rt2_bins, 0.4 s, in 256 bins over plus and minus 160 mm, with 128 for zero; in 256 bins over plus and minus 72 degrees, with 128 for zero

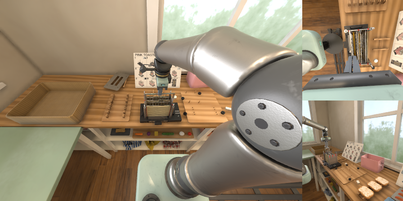R 396 100 1083, 0 1 -100, 100 3 0, 2. Base. Camera 9 150 1481, 64 0 -77, 0 -100 0

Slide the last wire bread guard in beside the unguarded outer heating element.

0 128 129 84 127 128 128 255 128 128 128
